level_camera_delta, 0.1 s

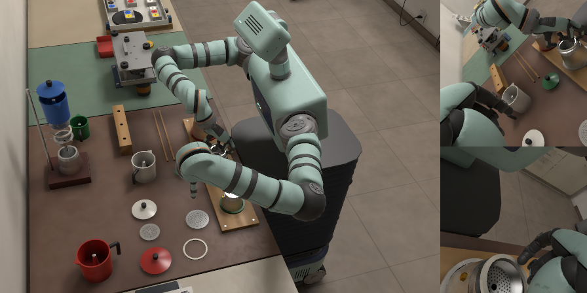R 38 1084 1075, -11 99 5, 91 12 -40, 34, tips 12 9 92, 13 72 93, 6 38 53. L -45 921 793, 0 100 0, 36 0 -93, 52, tips 13 5 104, 12 -84 105, 5 -37 62. Base. Camera 1177, 3 70 71, 100 -4 0

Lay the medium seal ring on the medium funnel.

R499501500500500500484t500506499i501492499m500500500 L500500500500500500499t500500500i500500500m500500500 B500500500
